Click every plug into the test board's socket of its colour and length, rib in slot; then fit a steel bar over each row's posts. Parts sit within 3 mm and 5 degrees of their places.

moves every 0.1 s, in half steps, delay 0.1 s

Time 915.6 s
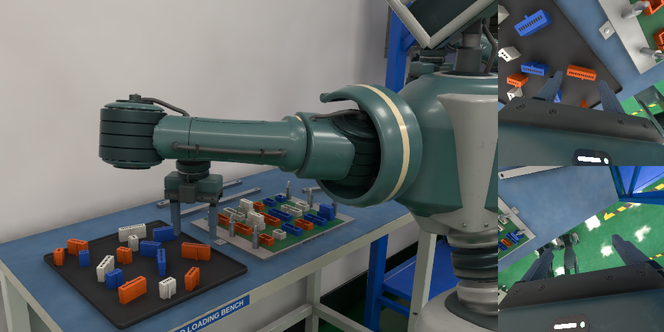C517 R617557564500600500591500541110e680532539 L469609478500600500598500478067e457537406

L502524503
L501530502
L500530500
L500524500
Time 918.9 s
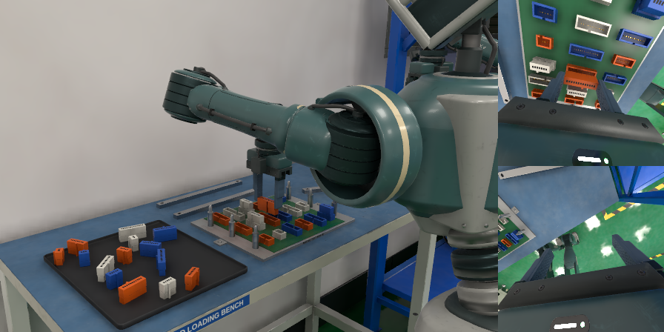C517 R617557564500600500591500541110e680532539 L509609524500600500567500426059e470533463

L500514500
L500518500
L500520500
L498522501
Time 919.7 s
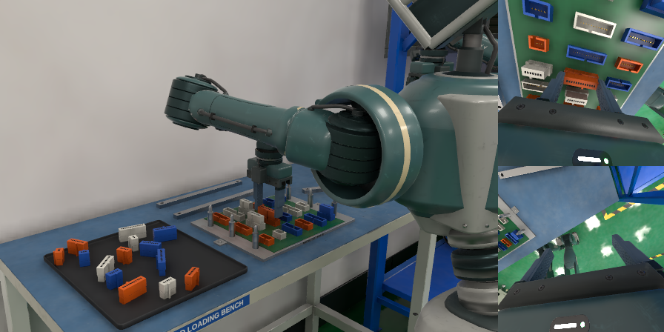C517 R617557564500600500591500541110e680532539 L509615524500600500567500426059e470536465

L498508501
L498500501
L498498501
hold
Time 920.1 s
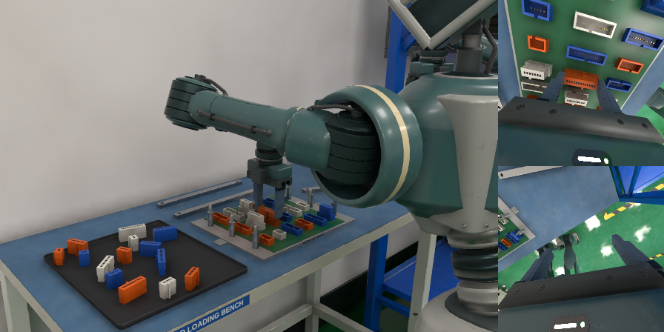C517 R617557564500600500591500541110e680532539 L509615524500600500567500426059e470536464

hold
hold
L498498501500500500510
L498498501500500500506
L500498500
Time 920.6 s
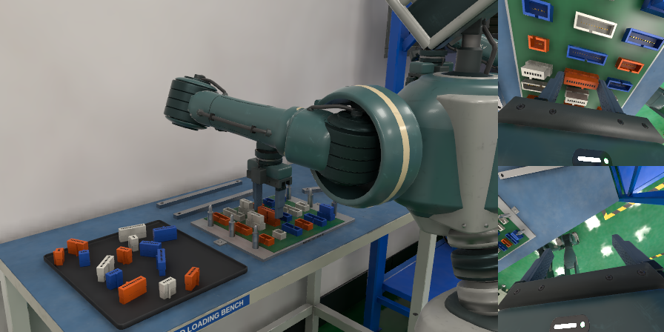C517 R617557564500600500591500541110e680532539 L509615524500600500567500426066e470536464

hold
L500496500
L500480500
L499464498e497476492
L486452490500496500500e493468481
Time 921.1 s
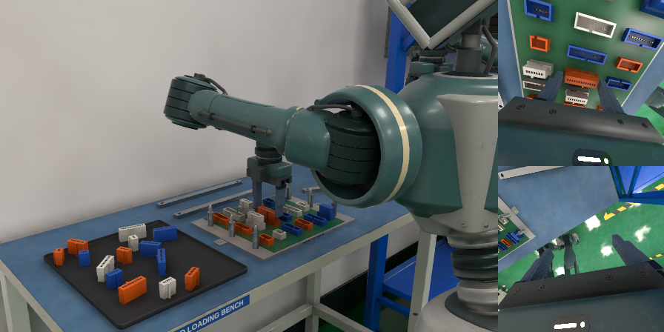C517 R617557564500600500591500541110e680532539 L509613524500600500567500426065e470535464

L468452480500492500486
L441470461500484500500
L416488444500476500500
L398498431500472500500
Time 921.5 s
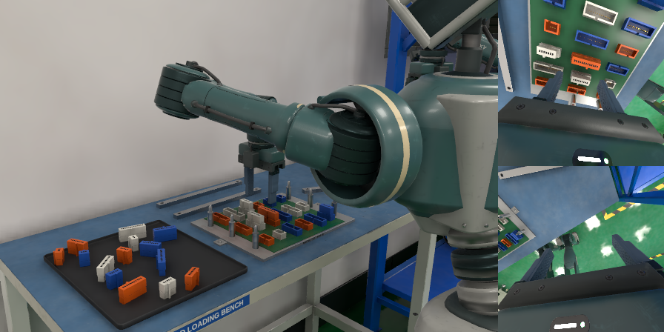C517 R617557564500600500591500541110e680532539 L502604519500600500572500431065e466530456

L394500427498472501500
L391502426498470501500e473506399
L391502426500470500500e482506403
L391502426500470500500
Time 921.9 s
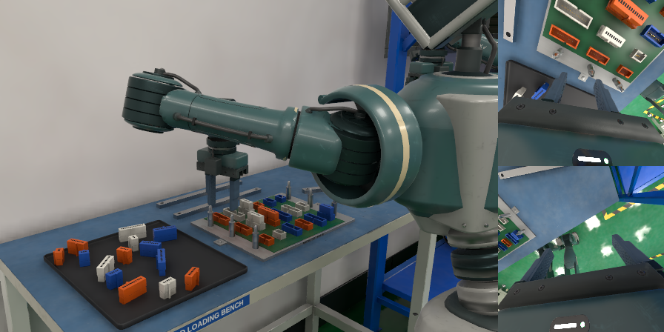C517 R617557564500600500591500541110e680532539 L479603504500600500586500448051e458531434

L392502428498470501500
L397512429498472501500
L407522438500474500500
L431524453500480500500
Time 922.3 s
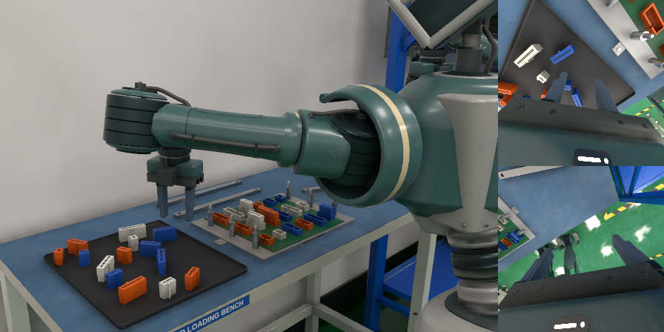C517 R617557564500600500591500541110e680532539 L455605488500600500595500469051e456535414

L457518472498488501500
L481510488
hold
L500500500
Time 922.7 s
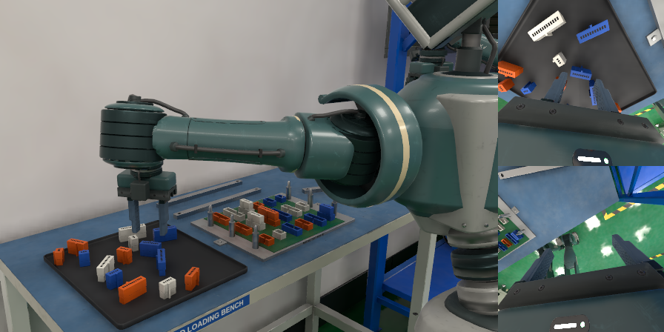C517 R617557564500600500591500541110e680532539 L445609480500600500598500479051e457538408

hold
L500502500
L500512500
L502524499
L502530499e499500503
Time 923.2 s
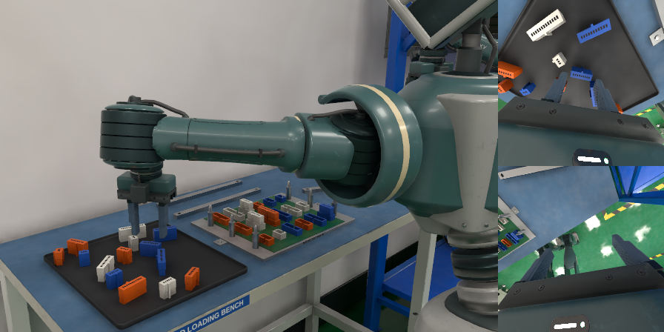C517 R617557564500600500591500541110e680532539 L445610480500600500598500479051e457538408

L500530500
L498524501
L500518500500500500460
L500508500500500500460
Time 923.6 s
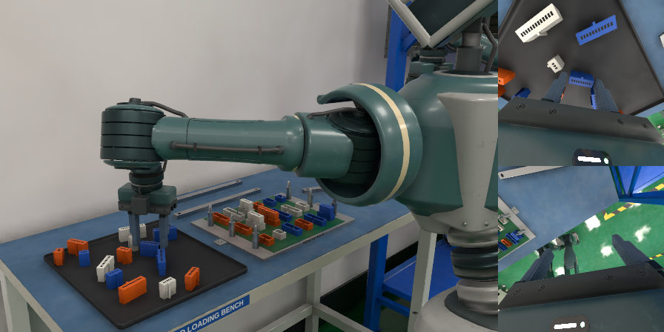C517 R617557564500600500591500541110e680531539 L445616480500600500598500478050e457539410

L500502500500500500460
L500502500500500500490
L500498500500500500490
L500482500500500500490
L501460502
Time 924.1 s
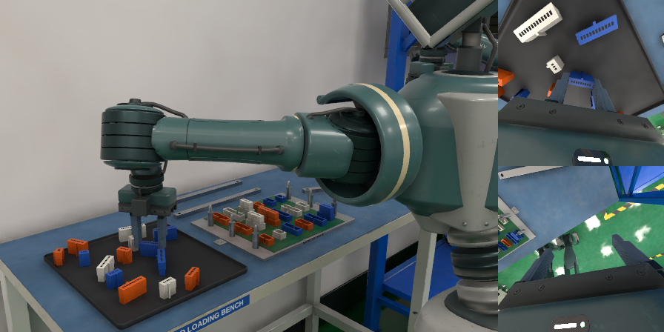C517 R617557564500600500591500541110e680531539 L445617480500600499598500479043e456539410

L508438502500502500500
L521426508500506500500
L551440518500512500500
L579460529500518500500e500476523
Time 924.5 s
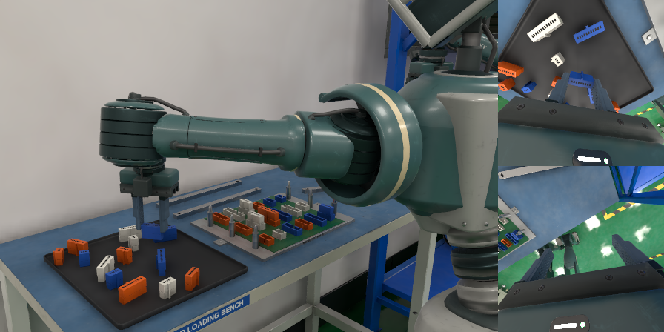C517 R617557564500600500591500541110e680531539 L447605481500600500597500477043e457537408

L601480538500522500500
L616494543500526500500
L622502545499528498500
L623502546499528498500
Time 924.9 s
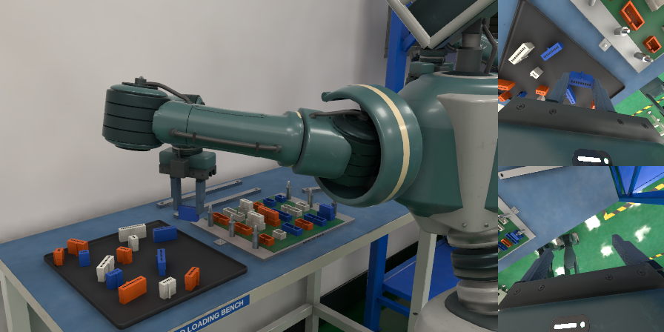C517 R617557564500600500591500541110e680532539 L468599489499600500592501461043e457532416

L623500546500528500500e511478590
L623502546502528499500e519474594
L622500545501528497500
L621502543499526498500
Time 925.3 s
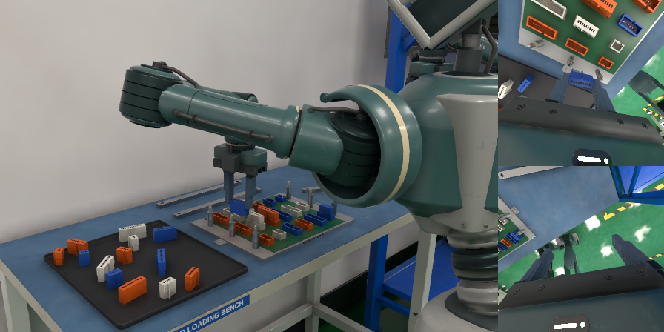C517 R617557564500600500591500541110e680532539 L495599499499600500581501442043e459528436

L608506541500524500500
L589514534502520499500
L558524521502512499500
L528532511502506499500
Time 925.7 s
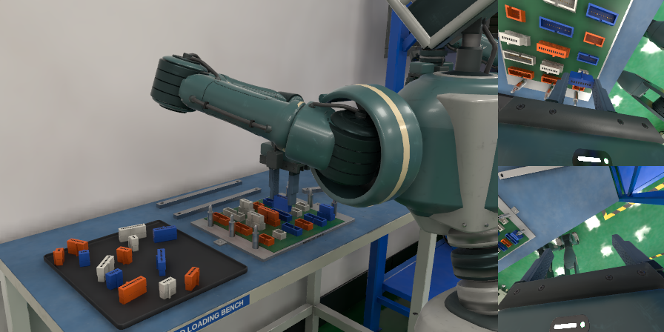C517 R617557564500600500591500541110e680532539 L519601508499600500569500428043e467527457

L510532505
L501524502
L497512499
hold
